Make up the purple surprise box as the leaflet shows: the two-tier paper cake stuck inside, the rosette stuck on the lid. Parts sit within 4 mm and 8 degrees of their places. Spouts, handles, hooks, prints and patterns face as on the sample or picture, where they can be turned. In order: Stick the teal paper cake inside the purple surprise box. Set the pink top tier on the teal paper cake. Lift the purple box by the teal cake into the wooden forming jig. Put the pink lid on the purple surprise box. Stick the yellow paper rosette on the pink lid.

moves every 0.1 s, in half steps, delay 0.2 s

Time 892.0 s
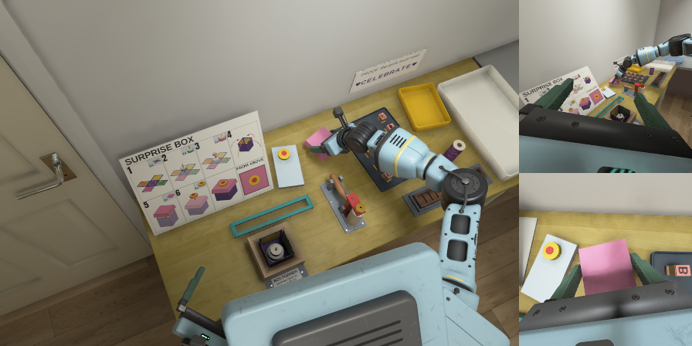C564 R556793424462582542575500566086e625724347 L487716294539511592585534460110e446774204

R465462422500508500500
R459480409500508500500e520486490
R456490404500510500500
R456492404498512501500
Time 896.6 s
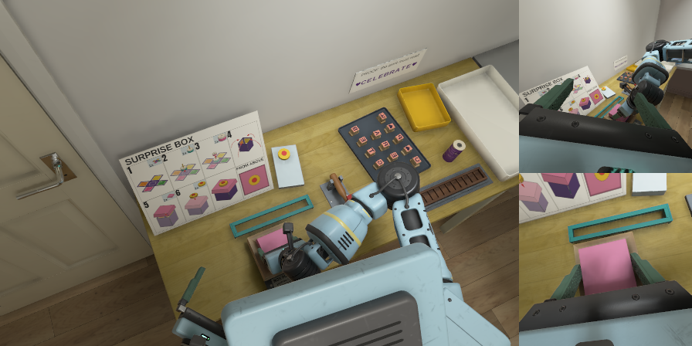C564 R517788334477582552591500540087e588727353 L487716294539511592585534460110e447774204

hold
hold
hold
R501480504
R504462514500498500493
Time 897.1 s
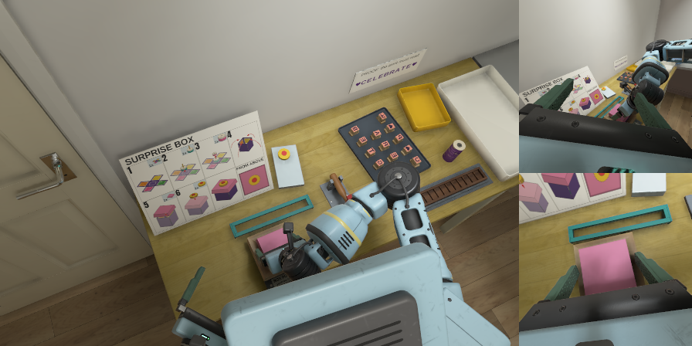C564 R517788335477582552591500540101e588727353 L487716294539511592585534460110e446774204

R510460545500492500500
R516470574501486502490
R521484594501482502500
R523496601502482501493e592482490
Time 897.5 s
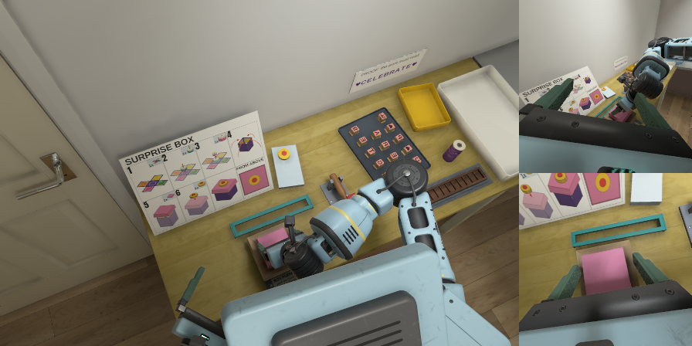C564 R518782339476582551590500543094e594723353 L487716294539511592585534460110e446774204

R524500603502482501500
R522500604503480503492
R524502603503480503500
R524502603502480501493
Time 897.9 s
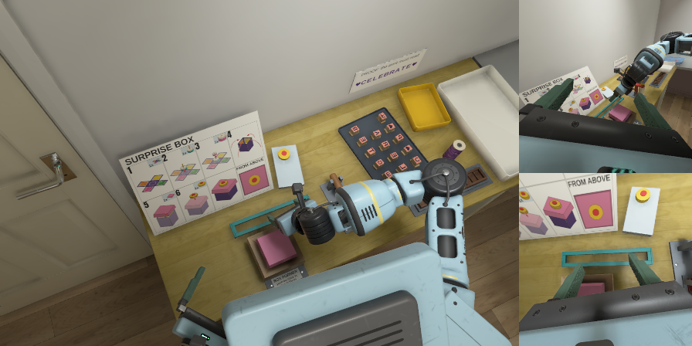C564 R522780360468581548584501555080e613719351 L487716294539511592585534460110e447774204

R524502603502480501500
R522502604503482503495
R515510604502482501500
R509518603502484501500
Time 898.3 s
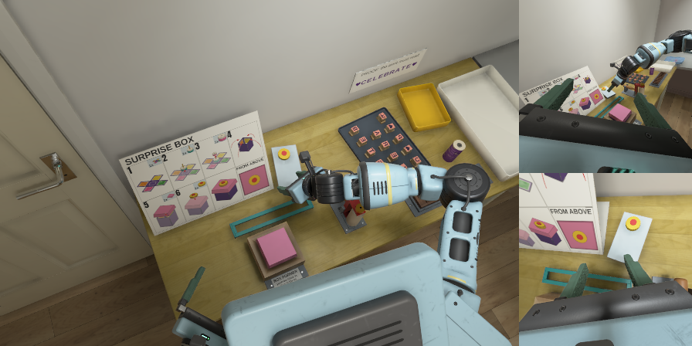C564 R527780383460580544575501567065e624719348 L487716294539511592585534460110e447774204

R495530597502488501500e459504515
R484540587
R480536565502498499500
R484528540502498499497
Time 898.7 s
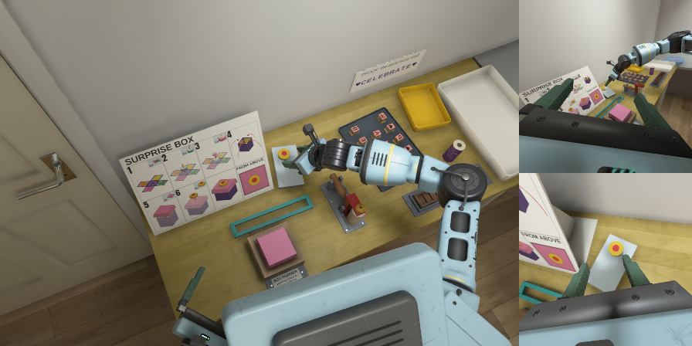C564 R529784405453579540567502575060e620720349 L488716294539511592585534460110e446774204

R490516517
hold
hold
hold
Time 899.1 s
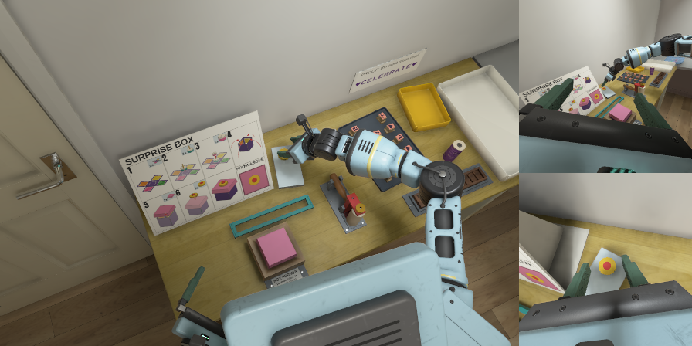C564 R526790416453579540565501576057e611723352 L487716294539511592585534460110e446774204

hold
hold
R497512503500500500497
R493526504500500500497
R491538505500500500497
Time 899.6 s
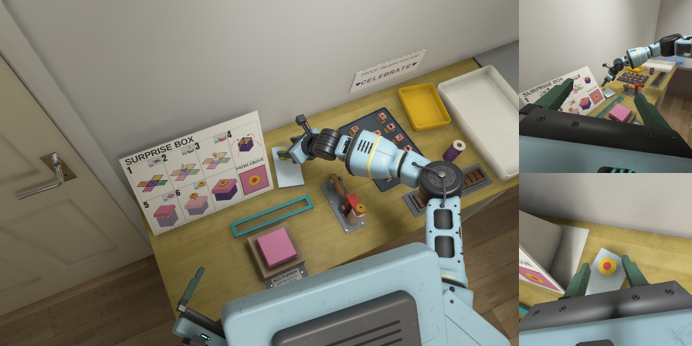C564 R526791416453579540566501575057e611723352 L487716294539511592585534460110e446774204

R491542505500500500497
R494536502500500500497
R498526501500500500497
R501514502500500500497
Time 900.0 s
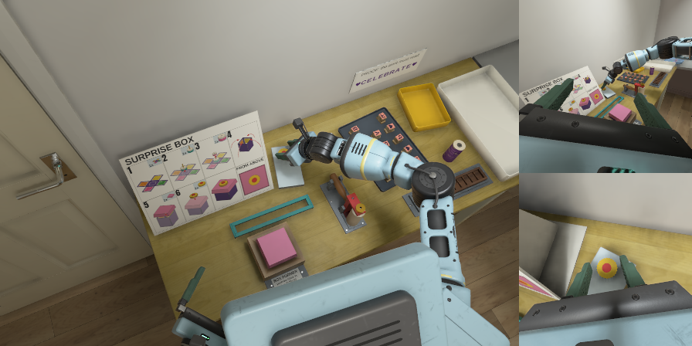C564 R524799416453579540565501576049e607727352 L487716294539511592585534460110e446774204

hold
hold
hold
R500498500500500500497
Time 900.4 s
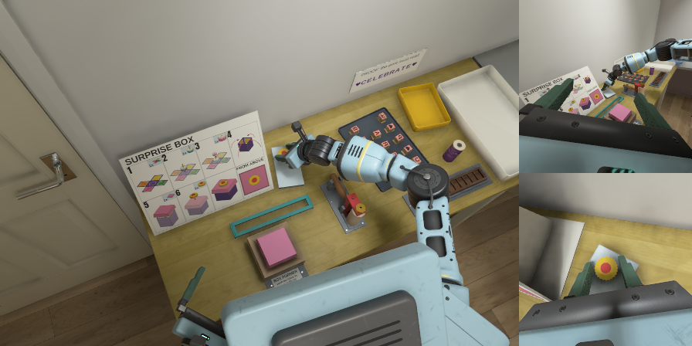C564 R524801417453579540565501576046e606728352 L487716294539511592585534460110e446774204

R500500500500500500497
R500500500500500500497
hold
R500500500500500500497
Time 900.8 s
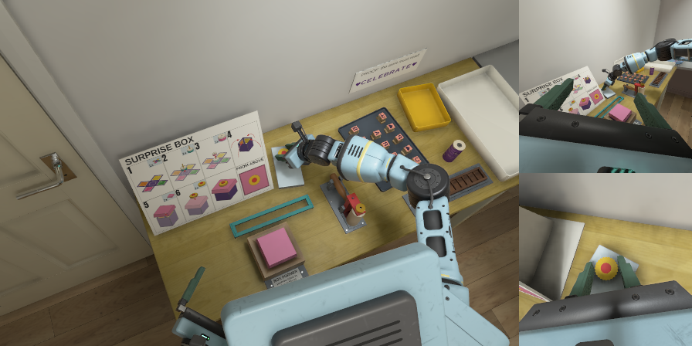C564 R524801417453579540565501576040e606728352 L487716294539511592585534460110e446774204

hold
R500500500500500500497
R500500500500500500497
R500500500500500500497
R500500500500500500497
R500500500500500500497
R500500500500500500497
R500500500500500500497
R501490496500500500497
R504472491500500500497
R513458472500500500497
R526456441500500500497e560468490
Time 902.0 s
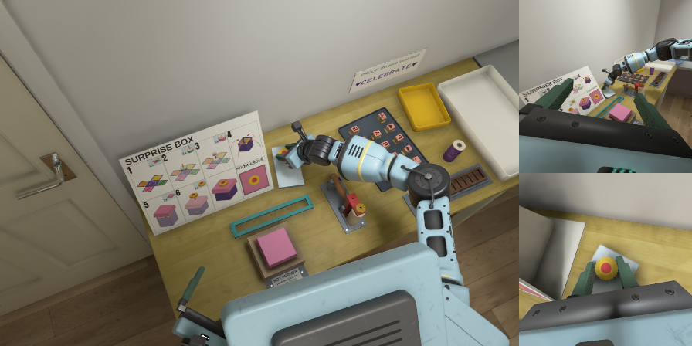C564 R524800416453579540565501576039e607727352 L487716294539511592585534460110e446774204

R523460415500498500500
R510468400498494501500
R495474396498492501500
R484478395500490500500
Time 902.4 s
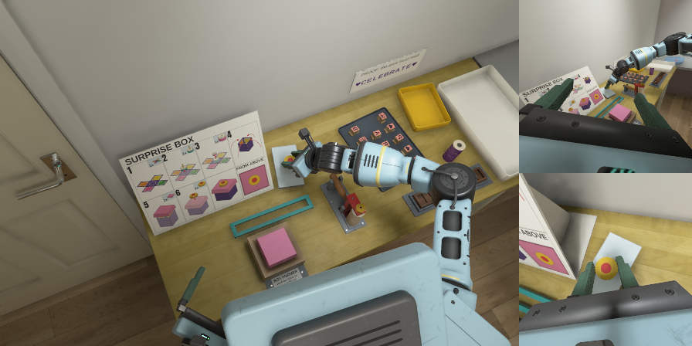C564 R528790402452578540565501576039e618722350 L488716294539511592585534460110e446774204

R480482394500488500497
R478482394498488499497
R478482394498488499500
R476482395500488500497
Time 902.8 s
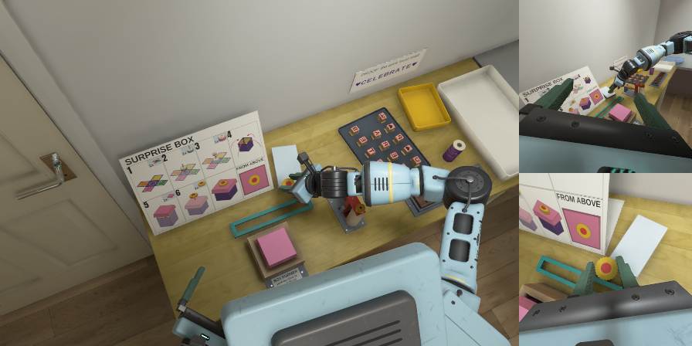C564 R524785376449579535558501582039e626721347 L487716294539511592585534460110e446774204

R476482395500488500497e485494506
R476480395498488501497e477492508
R476482397498488501500e470496510
R479488398498488501500
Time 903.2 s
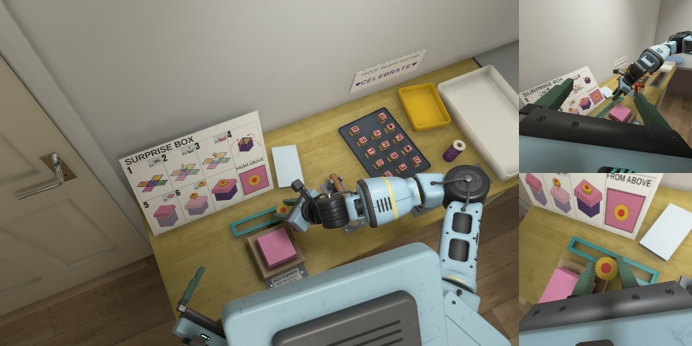C564 R520781356447578532551500586039e624721348 L487716294539511592585534460110e446774204

R484494415500490500497
R488504441500494500500
R491510467500496500497
R497508488499498498497
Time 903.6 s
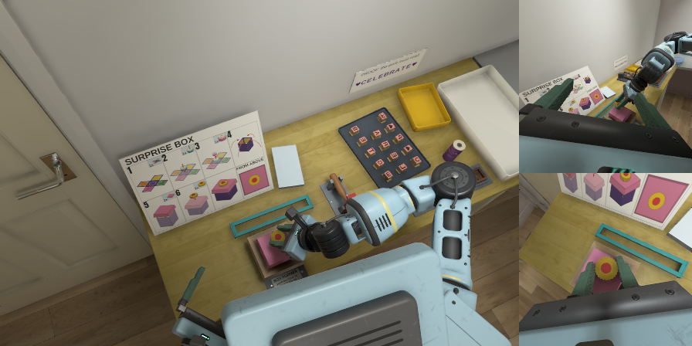C564 R516779336444578527545501589039e617721350 L487716294539511592585534460110e447774204

R500502500499500498497
R500500500500500500497
R500500500500500500497
R502506499500500500497
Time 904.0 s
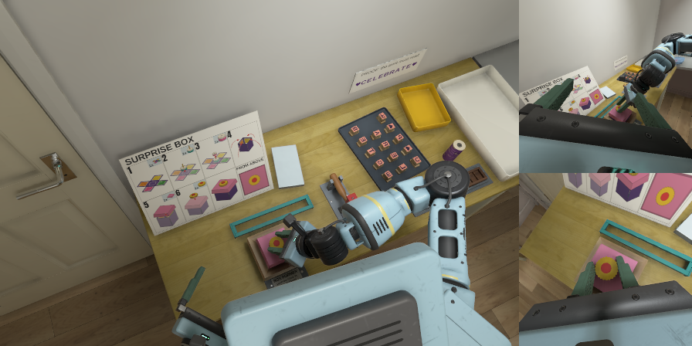C564 R515780334445579527544501590039e614722351 L487716294539511592585534460110e446774204

R502514501500500500497
R504520501500500500497
R502518501500500500497
R502514499500500500497
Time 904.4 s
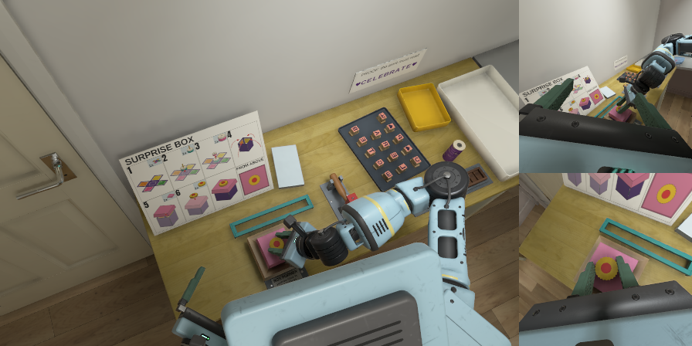C564 R515782334444579527544501590039e614722351 L487716294539511592585534460110e447774204

R500512500500500500497
R500510500
hold
hold
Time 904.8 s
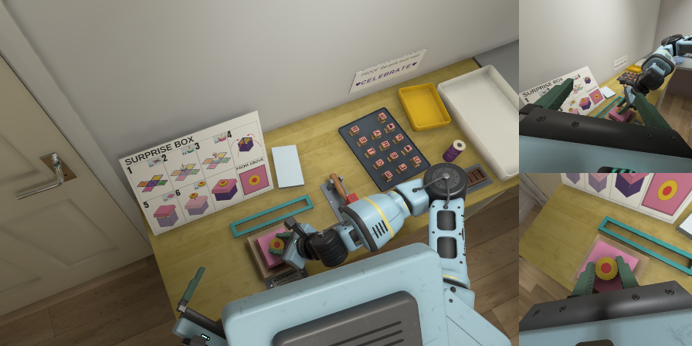C564 R516784334444578527544500590039e614724351 L488716294539511592585534460110e447774204

hold
R500510500498500499497
R500510500498500499497
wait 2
R500506500
R500500500
R500494500
R500490500
hold
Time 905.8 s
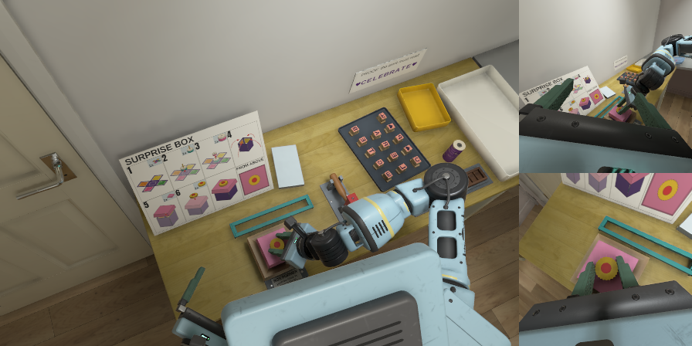C564 R516784334444579527544501590039e614724351 L487716294539511592585534460110e446774204

hold
R500500500
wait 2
R500504500
R500510500
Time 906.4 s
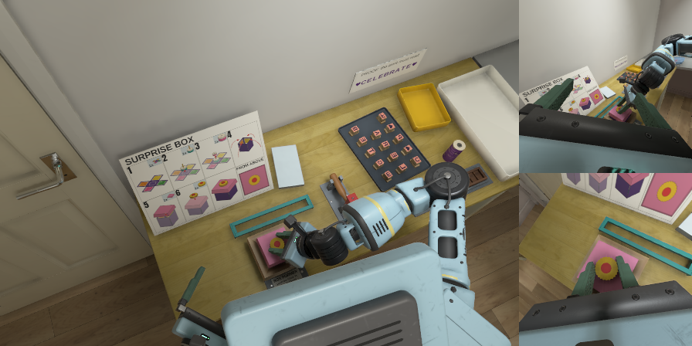C564 R516783334444579526544501590039e614723351 L487716294539511592585534460110e446774204

R502514499
R502512499
R502510499
hold
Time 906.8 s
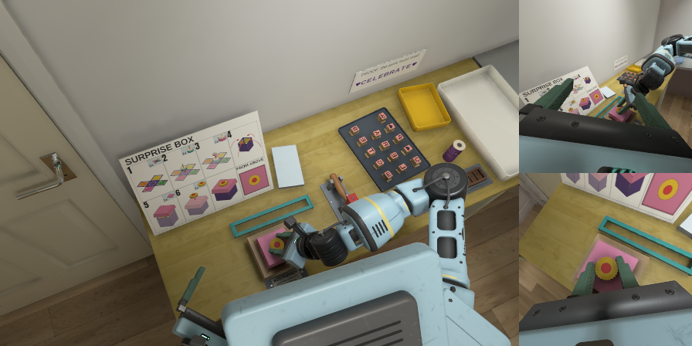C564 R516784334444579526544501590039e614724351 L487716294539511592585534460110e447774204

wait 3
R502504499
R502498499499500498513
hold
R500498500
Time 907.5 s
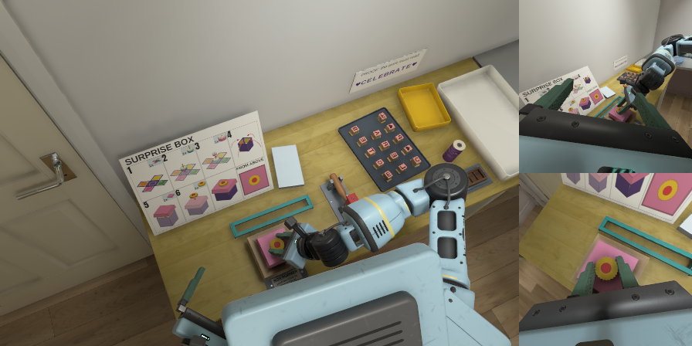C564 R516784334444578527544501590039e615724351 L487716294539511592585534460110e447774204

hold
hold
hold
R501482502
R504462507500500500514
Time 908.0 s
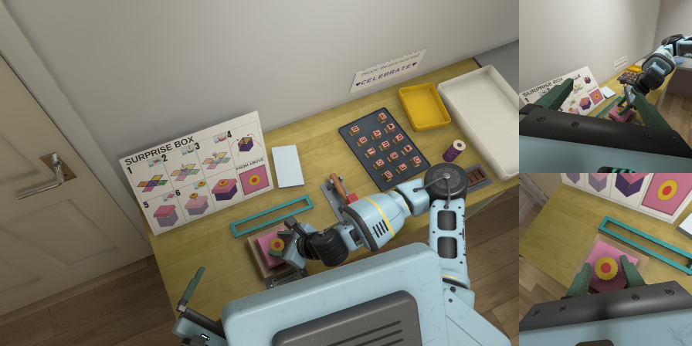C564 R516784334444579527544500590052e615724351 L487716294539511592585534460110e446774204

R512442515
R521430525500500500521
R525424533
R528426534498500501510
